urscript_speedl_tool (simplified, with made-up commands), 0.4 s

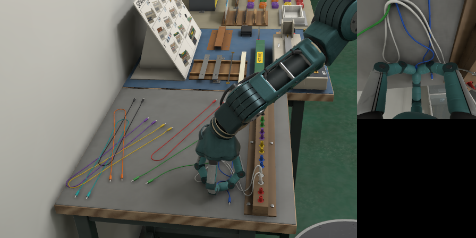R 47 678 743, -7 97 -22, 66 -12 -74, 1, tips 0 -11 136, 9 5 136, -5 3 135. Base. Camera 677, -3 54 84, 100 6 0

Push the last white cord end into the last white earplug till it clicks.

speedl(in_tool([-0.005, 0.000, -0.003, 0.00, 0.00, 0.00]), a=5)
rq_move(255)
set_thumb([0.000, 0.000, 0.000])
set_index([0.000, 0.000, 0.000])
set_middle([0.000, 0.000, 0.000])
set_base([0.000, 0.000, 0.000])
